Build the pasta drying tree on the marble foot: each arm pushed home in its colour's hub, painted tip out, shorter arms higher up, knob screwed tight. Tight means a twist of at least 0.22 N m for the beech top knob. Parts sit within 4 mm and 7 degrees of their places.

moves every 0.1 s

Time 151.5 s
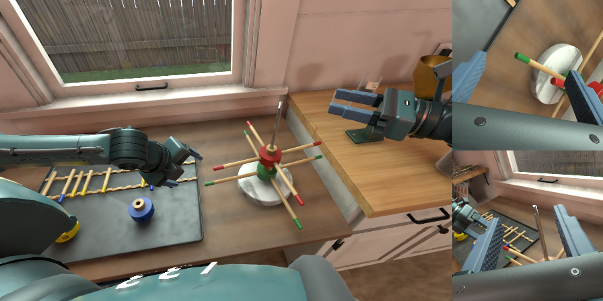C545 R558561346415507553553500585056e626537249 L476613343532583546568446550088e386554298 E521545

Le500490504
Le500489504
Le500489504
hold
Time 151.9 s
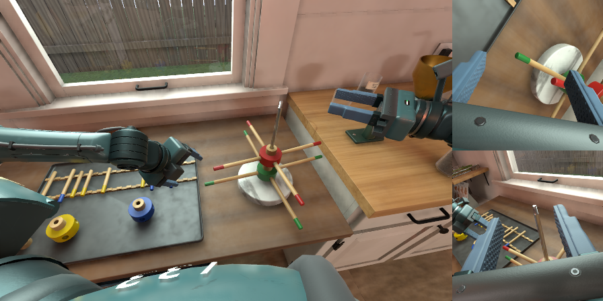C545 R558561346415507553553500585056e626537249 L476613343532583546568446549088e387549300 E521545

Le500492503
Le502489505
Le502489505
L500500500e502491504
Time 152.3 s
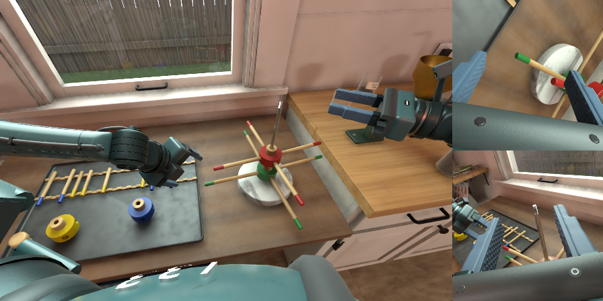C545 R558561346415507553553500585056e626537249 L476613343532583546568446549088e388545301 E521545

Le502491504
Le502490504
hold
hold
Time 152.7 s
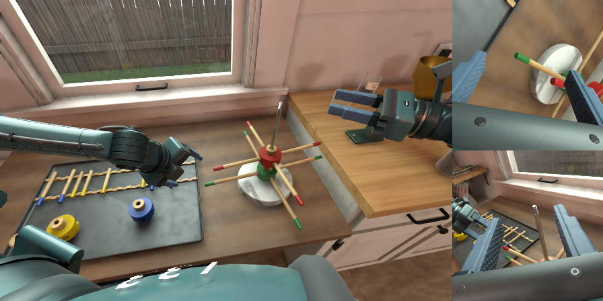C545 R558561346415507553553500585056e626537249 L475614343532583546568446549088e388542303 E521545

hold
hold
L492508498506509501500
L484515495512519502500
L480518493514522503500
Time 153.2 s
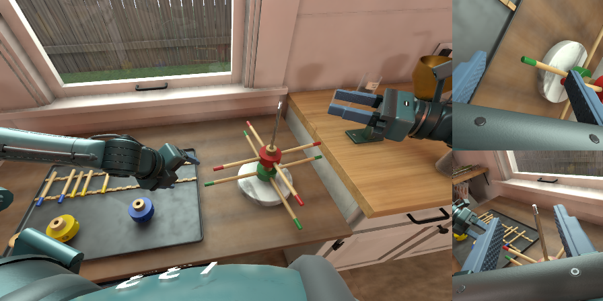C545 R558562346415507552553500585056e626537249 L472617342537579548575444535088e385543297 E521545

L480518493514523504500
L481517493513523504500
L481515494513522503500
L480511493513522503500
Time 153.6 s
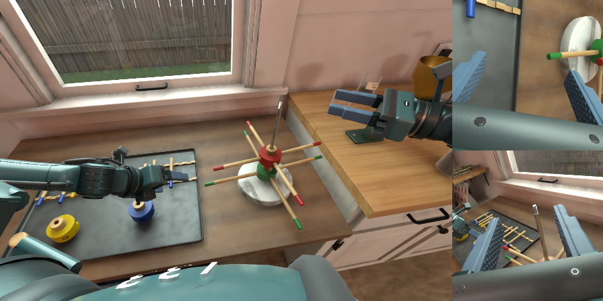C545 R558561346415507552553500585056e626537249 L464624339550571549583445495088e379544286 E521545

L479508492513522504500
L479504492513522504500
L478501493513522504500
L478499494513522503500
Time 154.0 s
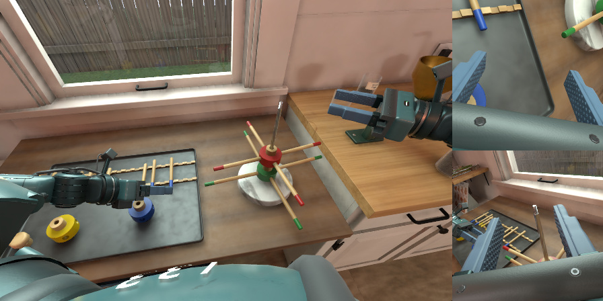C545 R558561346415507552553500585056e626537249 L454626336562565544578455457088e375541277 E521545

L480499494512521503500
L479499494513521503500
L479499492513522503500
L478500492513522504500
